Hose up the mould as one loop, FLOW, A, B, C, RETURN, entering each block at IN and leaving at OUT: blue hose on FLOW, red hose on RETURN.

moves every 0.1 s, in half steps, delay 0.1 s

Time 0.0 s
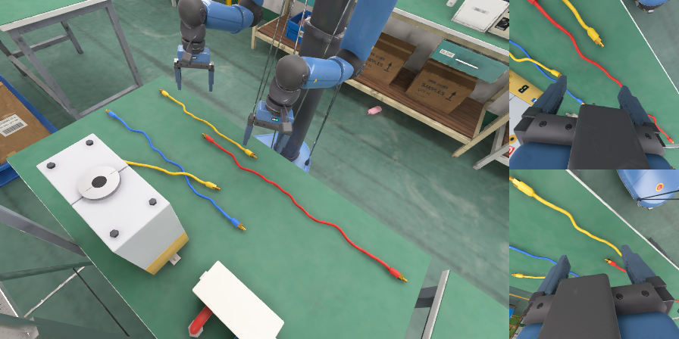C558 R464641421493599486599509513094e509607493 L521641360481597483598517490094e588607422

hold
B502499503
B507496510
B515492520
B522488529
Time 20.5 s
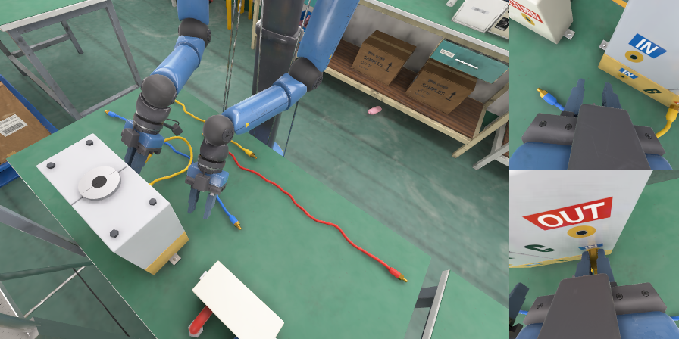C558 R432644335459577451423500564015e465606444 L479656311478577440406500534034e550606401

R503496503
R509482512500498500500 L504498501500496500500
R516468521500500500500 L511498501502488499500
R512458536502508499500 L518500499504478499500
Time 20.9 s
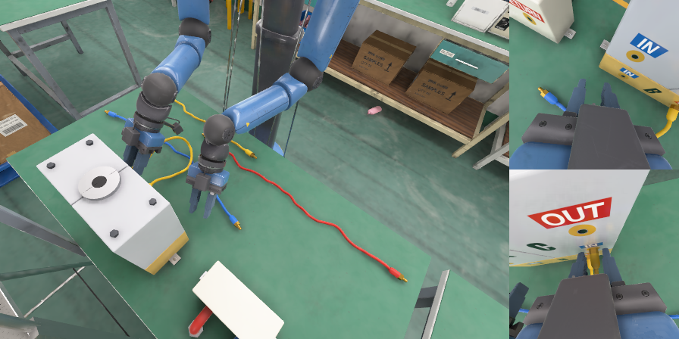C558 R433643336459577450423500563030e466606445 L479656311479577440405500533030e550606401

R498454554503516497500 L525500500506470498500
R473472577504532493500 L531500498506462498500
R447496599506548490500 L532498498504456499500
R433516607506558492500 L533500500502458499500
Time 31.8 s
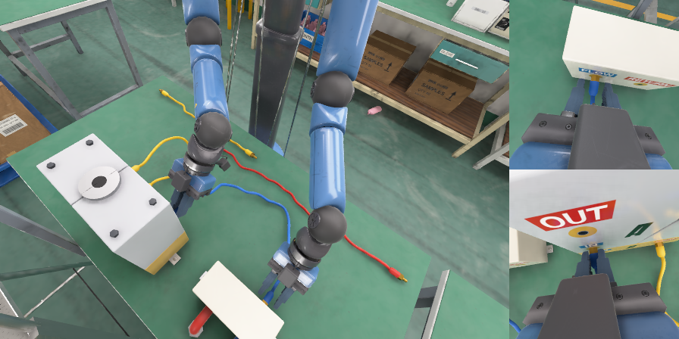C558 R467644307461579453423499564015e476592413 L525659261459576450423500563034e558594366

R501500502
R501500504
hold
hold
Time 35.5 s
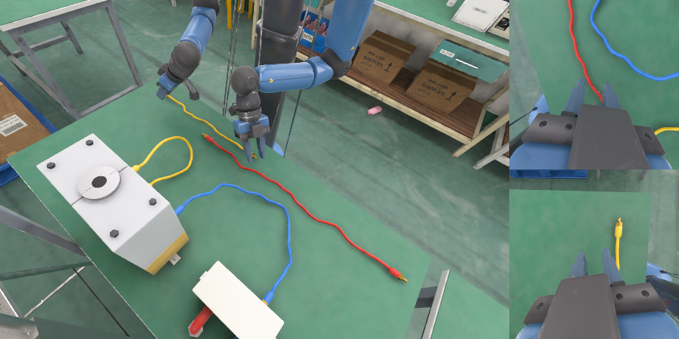C558 R432653428447580527545500589030e469603490 L517653359522587456411499454034e576606420

R471522586504530507500 L483522569501474498500
R480516559503520505500 L488516549502482499500
R489510536503512503500 L493510529500488500500
R494504516 L497506513
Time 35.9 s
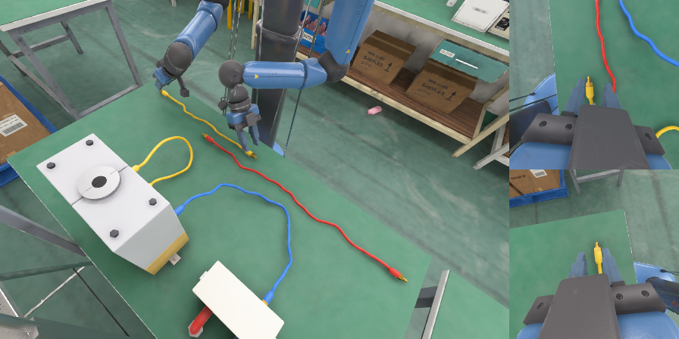C558 R426657444450577539562500579030e477600497 L514657372530586460420499440034e574607416

R499500502501502502500 L499502504
hold
hold
hold
hold
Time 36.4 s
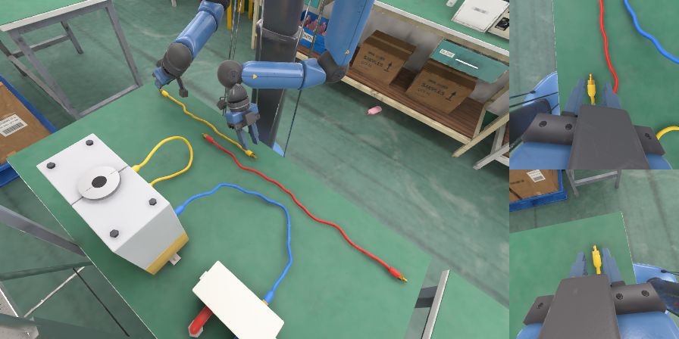C558 R426657446450577541563500577030e478600497 L514658373531586460421500438034e574607416

L498500499
L497500497
L498500499
hold
hold
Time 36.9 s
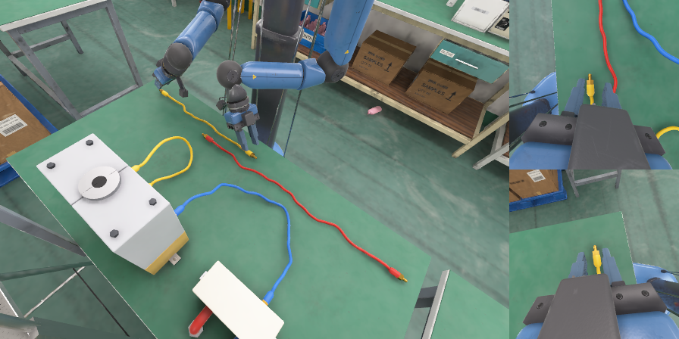C558 R426657446450577541563500577030e478600497 L514658373531586460421500438034e573607416

L500500500
R500502500500498500503 L500506500
R500510500500492500500 L499516502500502500500
R500524500500488500500 L497530505
R500542500500484500500 L498542507502504499500
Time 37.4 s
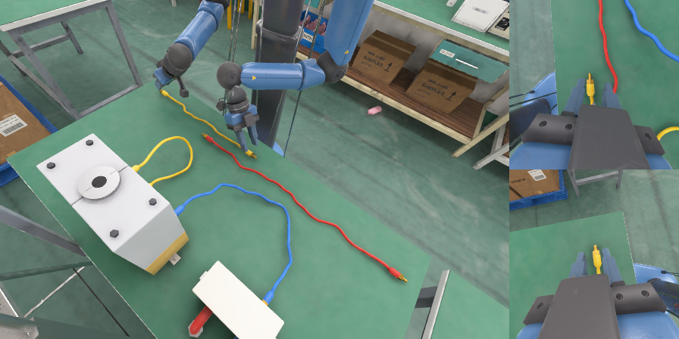C558 R426658445449577539561500579030e478599498 L513659373530586460421500439034e573607416

R502546499500486500500 L497542505
R502538499 L499532502
R500524500 L500520500
R500510500
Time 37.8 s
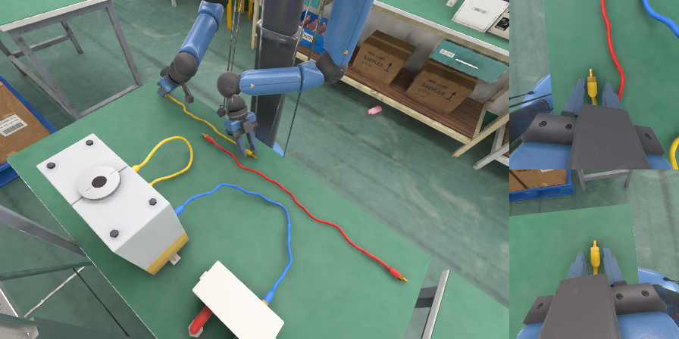C558 R426667445446576535554500584033e477599499 L513668374530587460420501440034e572607415

L500502500
R500500500500498500467 L500500500500500500466
hold
hold
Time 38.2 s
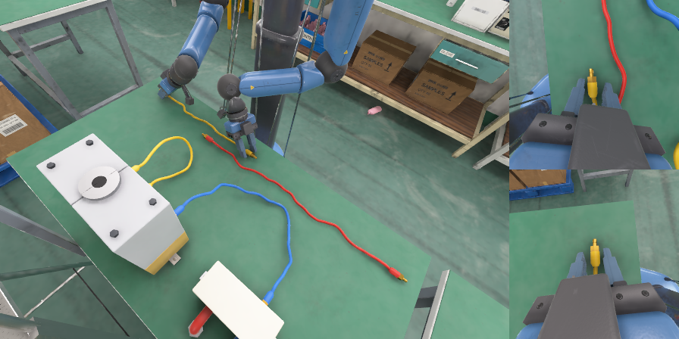C558 R426669445446577534554500584033e477599499 L513669374530587460420500440034e572607415

hold
hold
hold
hold
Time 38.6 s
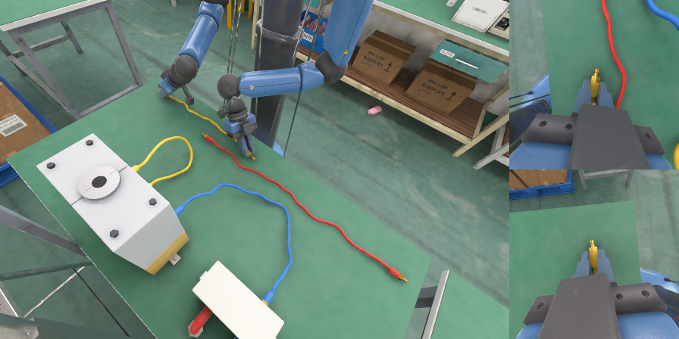C558 R426669445446577534553500585015e477599499 L513669374530587460420501440015e572607415

hold
R504484499 L499484502
R508464492 L497464503498502501500
R519448470499490496500 L496448491498508501500
R531440444498478494500 L495440472498516499500
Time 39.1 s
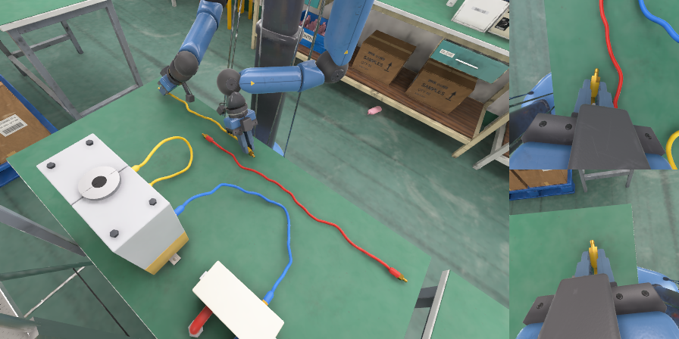C558 R427664444445577534553500585015e476599500 L512664374529587459419500442015e573607415

R539440421498466494500 L495438456498522499500
R546446405496458493500 L495444443498528499500
R551452396496456493500 L496450437498530499500
R553456393497454495500 L497454435498532499500
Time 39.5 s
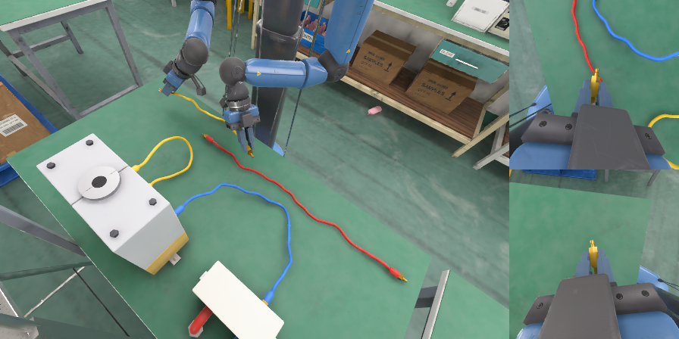C558 R437651426442580516527500596015e466600497 L511651364522586454410500457015e574607417

R554462391495454497500 L497460433498532499500
R556466390495454497500 L497464433498532499500
R556470388493454498500 L496466431498534501500
R556474388491454498500 L496470431498534501500
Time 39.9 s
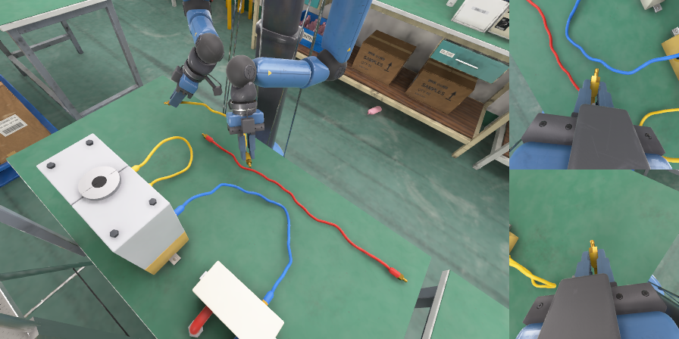C558 R449643401443582493492503600015e462605484 L511642349510585449402500481015e573607418

R557480386489456499500 L496476429498534501500
R556488384487456499500 L493480427500536500500
R554502382485458498500 L495484425500536500500
R550514383484460496500 L497488424500536500500
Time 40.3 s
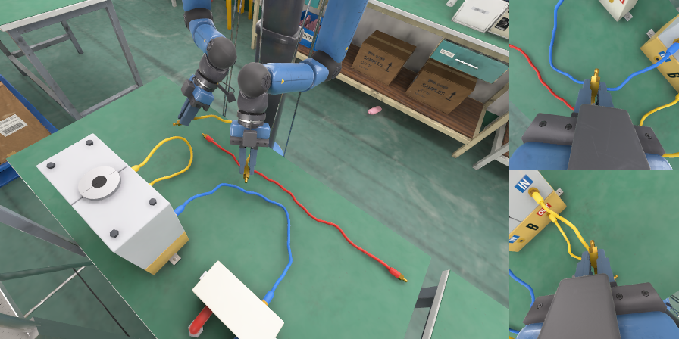C558 R462639376449580468460511591015e465607470 L510637332496585448400500507015e568607417

R542530386481462492500 L497490424500538500500
R535544388481464491500 L495492425500538500500
R527554390479468489500 L495494425501538498500
R517560392478474485500 L497496426501538498500
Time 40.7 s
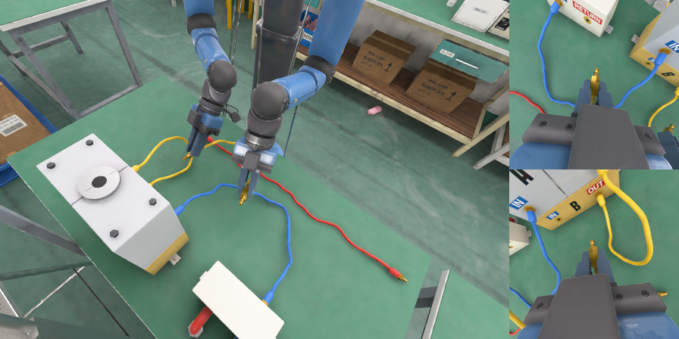C558 R471647350465577446437524574015e468608460 L509636316482585451406500535015e562608410

R508562395479478483500 L497498426502540499500
R498560397481482484500 L497498426502540499500
R486548408487490489500 L499496432502536499500
R478534425492496494500 L499496442500530500500
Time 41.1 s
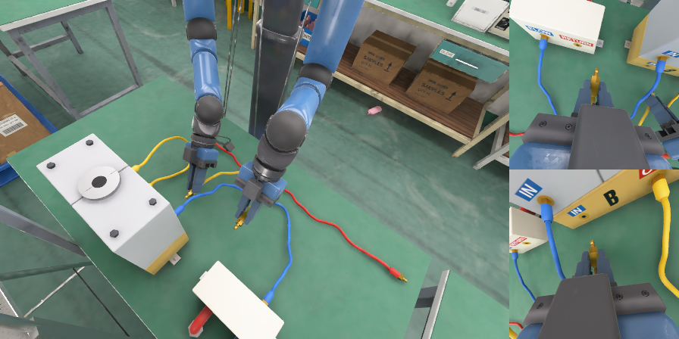C558 R472660327483570431430541559015e470606448 L508635299469587460421500561015e556606396

R480520447 L500498461500522500500
R484510469 L500498477500514500500
R489504488 L500496492
hold
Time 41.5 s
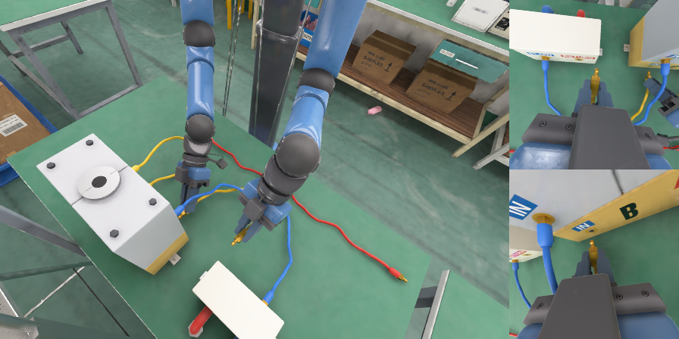C558 R468663316485569429430543557015e470604436 L508635291464587466431500572015e554603385

L501498502
hold
R498500501
R495500495
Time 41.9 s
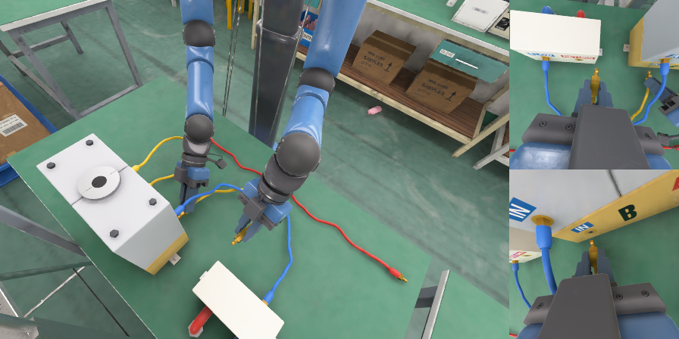C558 R468663317485569429431543557015e470604435 L508635291464587465431500572015e554603385

R491498490
R489498488
R488498487
R488500487
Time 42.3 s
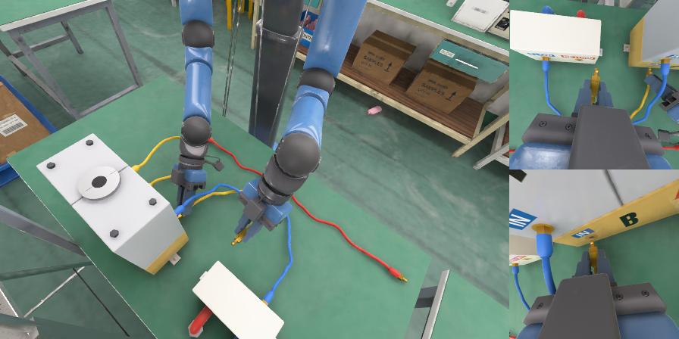C558 R466663314485569429431543557015e470603434 L508635291464587465431500572015e554603385

R488500487
R488496485
R482496480
R479496475
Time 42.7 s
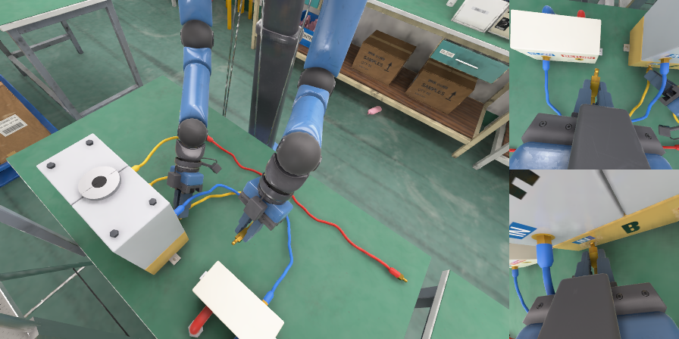C558 R464663312485570430431543557015e469602431 L509635291464586465431500572015e554603385

R476494471
R470494464
R467492459
R469492459
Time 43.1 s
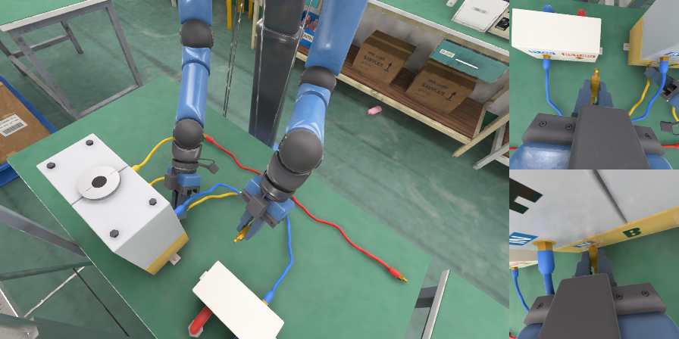C558 R463663311487571431430543557015e468601428 L509634292464586465431500572015e554603385

hold
R481494476
R488494487
R497496497
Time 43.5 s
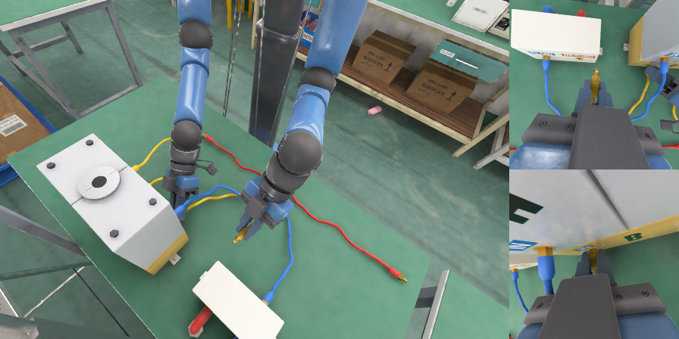C558 R463663310487571431430543557015e468601427 L509635292464586465431500572015e554603385

R503498503
R503498505
hold
hold
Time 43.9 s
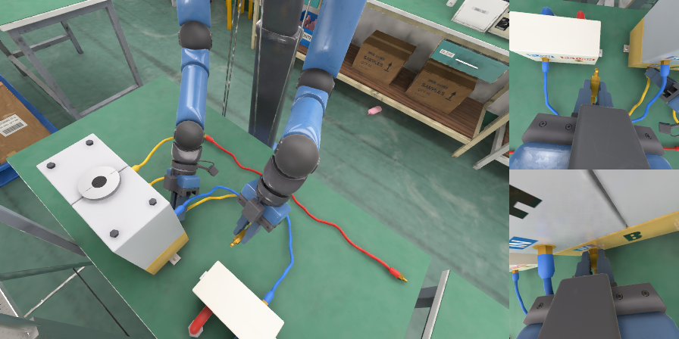C558 R463663310485569429431544557015e469602429 L507635290464587466431500572015e554603385

hold
hold
R503500505500500500519
R501500504
hold
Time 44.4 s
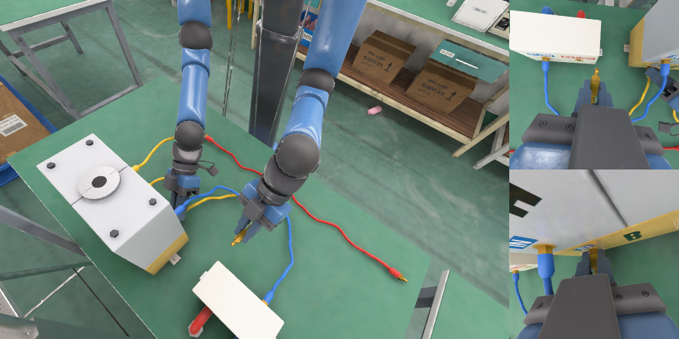C558 R463663310484569429431544557015e469601429 L508635291464587465431500572015e554603385

R501498504 L499498504
R508492516 L489492515
R514482531 L478484533500498500500
R512470555502502501500 L462474560500494500500
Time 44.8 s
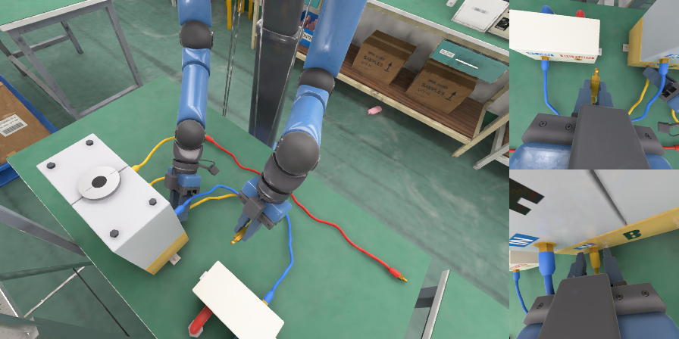C558 R464663311485569429431544557034e469602431 L507634292464587465431500572015e554603386

R508460578507504504500 L448464580498492501500
R497454598513510511500 L435458591498492501500
R483450610519518518500 L427458592500492500500
R475448618525526523500 L423466576502492499500
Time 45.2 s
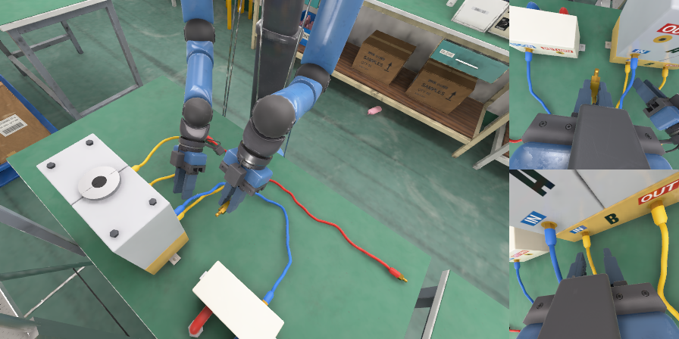C558 R465655327479572434431537562034e469606446 L496627308466586462427501568015e553605395

R469448618527530524500 L421476554502492501500
R468452606527528524500 L423490514
R470460591526526522500 L435504482502498499500
R476472566519520516500 L454508467
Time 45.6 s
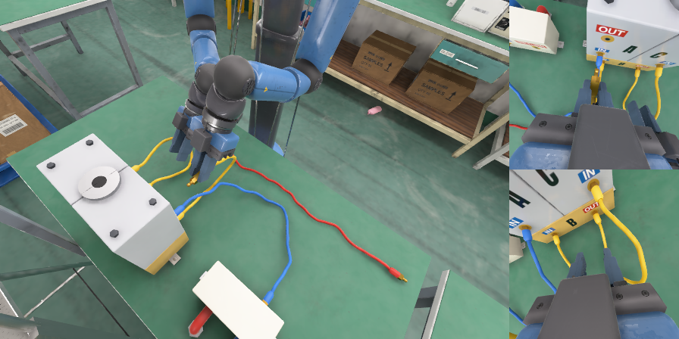C558 R459643353456577454441513579034e468607457 L479622320468586461423500564015e548604396

R486482541513514511500 L471508468
R493492520 L487506481
R500496506
hold
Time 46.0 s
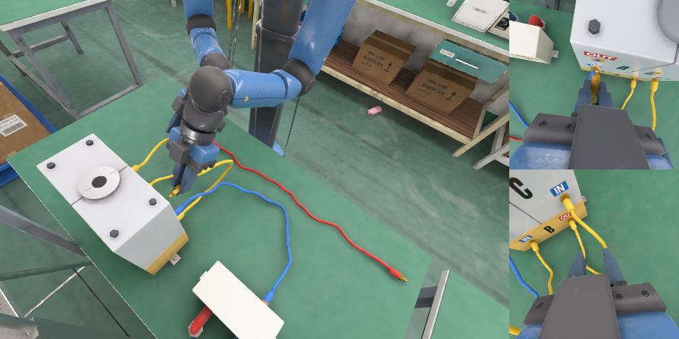C558 R455639363445577467449500586034e468608459 L472624313468587462423500564015e542602390

hold
hold
hold
L497498495
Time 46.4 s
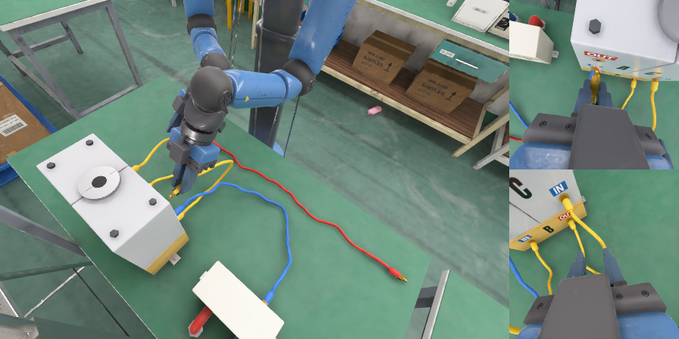C558 R455639363445577467449500586034e468608459 L472624314468587461423500564015e542602390

L491498490
L488498487
L488500487
L490500486
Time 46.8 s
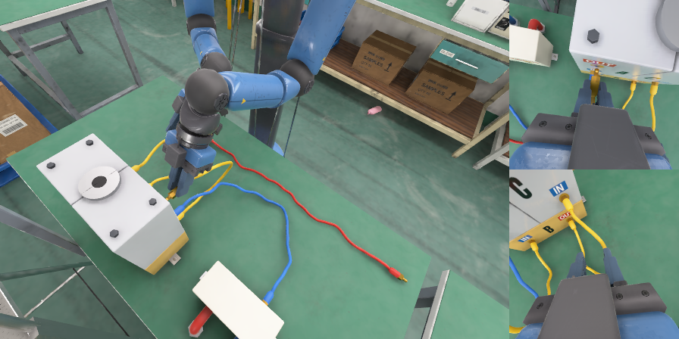C558 R455639363445577467449500586034e468608459 L470624311468587461423500564015e540601388

L490500486
L488498485
L482498478
L476498473
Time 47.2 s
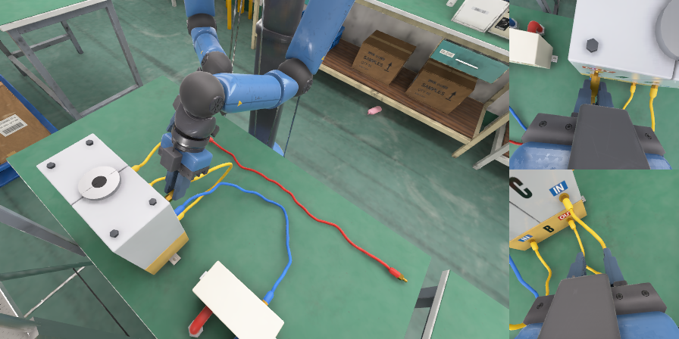C558 R456638364445577467449500586034e468607459 L469624309469587462423500564015e538600386

L475496469
L470496462
L466496457
L466498457
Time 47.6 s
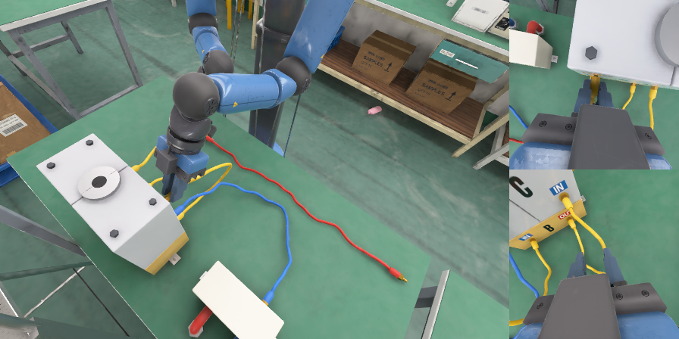C558 R457638364444576467449500586034e469608459 L468623308471589465423500564016e536598383

L472498466
L484498479
L491498490
L500500500
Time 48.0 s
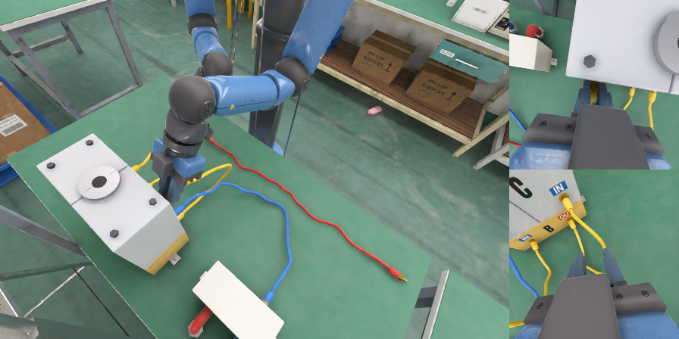C558 R456638364445576467449500586034e468608459 L466624307470588464423500564015e535597382

L504500507
L504500509
hold
hold
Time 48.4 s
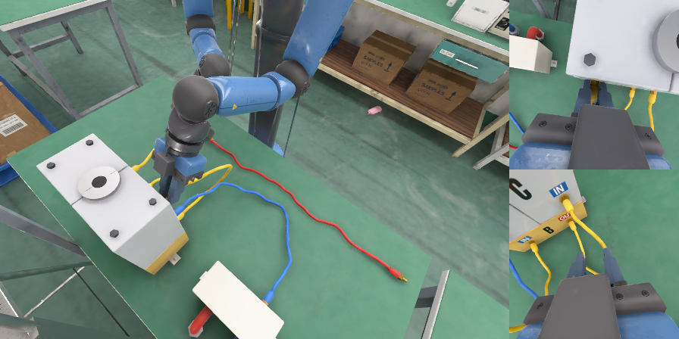C558 R455639362445577468449500586034e468607458 L466624307468587461423500564015e537599385

hold
L504500507500500500515
hold
L503500505
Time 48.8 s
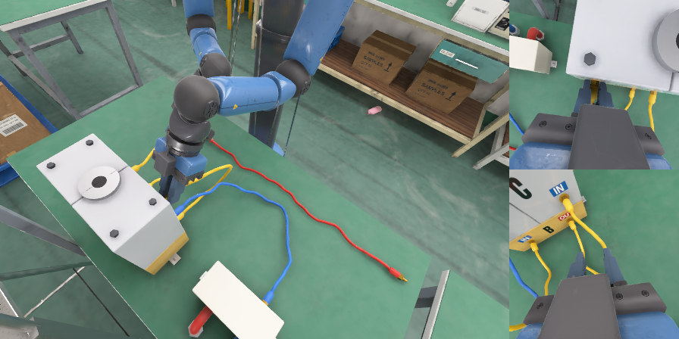C558 R455639363445577467449500586034e468608458 L466624307468586461423500563015e537599385

L504496507
R502498501500502500500 L509482510
R504498501500504500500 L515470517
R510498499500506500500 L533458522502496499500
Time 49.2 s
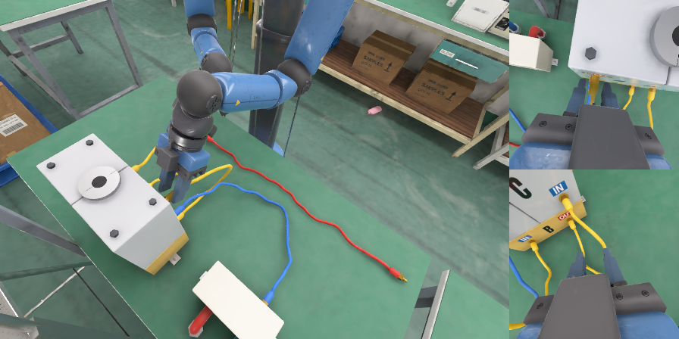C558 R456639363444577468450500587034e469607458 L468621309468586461423500563030e538599386

R514498498500508500500 L556450525502488499500
R518498499501512498500 L590464520503476497500
R521498501501514498500 L618484515503466497500
R521498501501514498500 L630506507503460497500
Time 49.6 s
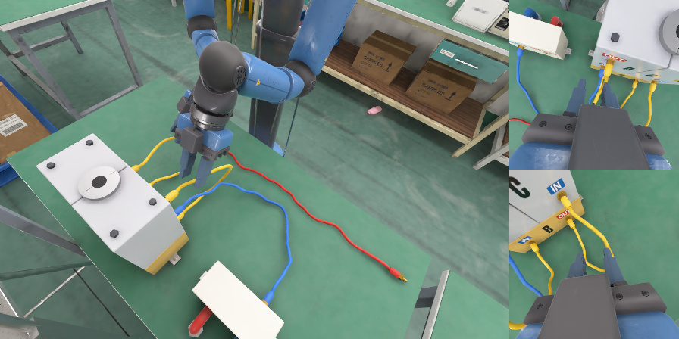C558 R459639363443578473457500590034e470607455 L483613313474587459415500553030e542602389

R518498499499512498500 L632520500503456497500
R516502500500510500500 L631530497503456497500
R516502498502512499500 L631534495503456497500
R514502498501512498500 L629536495501454498500
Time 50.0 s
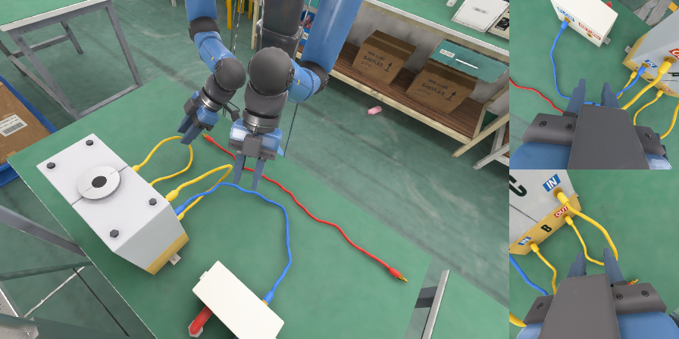C558 R463639363441578478465500594034e471607451 L512617313489589455403500524030e553606397

R514502498499510498500 L628538493501454498500
R516504500499510498500 L628540493499456496500
R516504500499510498500 L629540495499456496500
R515504500501510498500 L629540495497456497500
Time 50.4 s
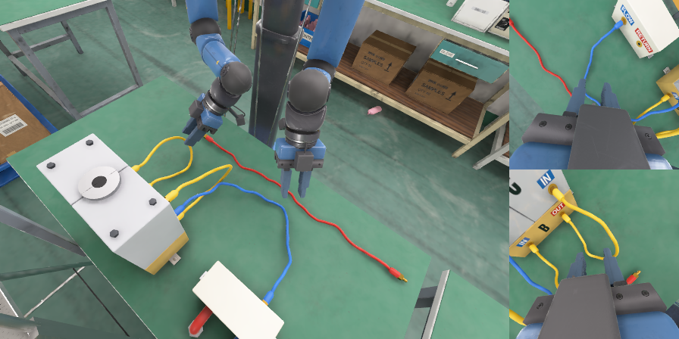C558 R466639362441579483473500596034e473606447 L540626312505589455400501491030e561607406

R514504498501510498500 L629540495497456497500
R514506498499510498500 L627540496497456497500
R512506499499510498500 L627540496495456495500
R512506499499510498500 L627540496495456495500
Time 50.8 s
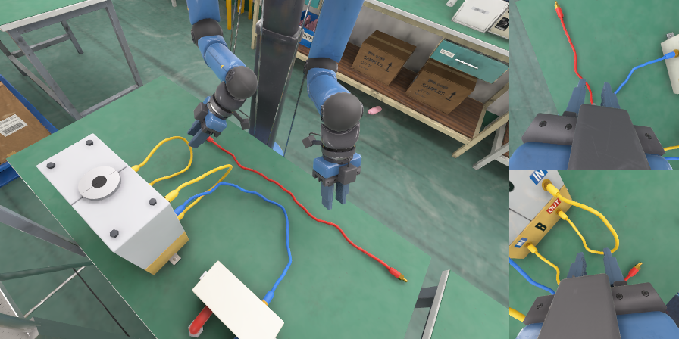C558 R470641362441580488481500598034e475605443 L568634311521588457409502459030e563608411

R512508497499510496500 L628540498495458495500
R512510497497510497500 L628540498494458493500
R510512497498510499500 L628540498494458491500
R508514498499508498500 L628540498494458491500
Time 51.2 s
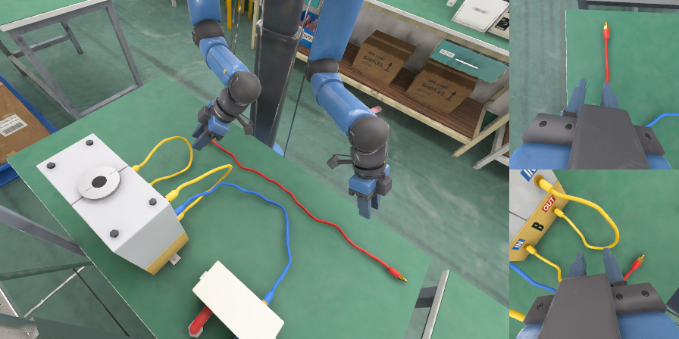C558 R472643362442581491488502599034e476605441 L595643310537585463427502432030e564608411

R506516498499508496500 L628538498492460492500
R506516498499510496500 L628538498492460492500
R506514500499512498500 L624536501493460489500
R507512502502512499500 L612532500493466489500
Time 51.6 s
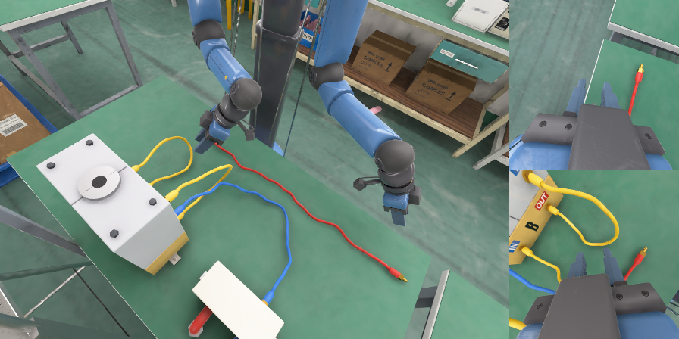C558 R474646361443582495496503600034e477604438 L623652310552581472451502413030e567607403

R505508505504512501500 L593528500494472491500
R503502505504508499500 L565518502497480495500
R503500503502504499500 L537510501497488497500
L516502500
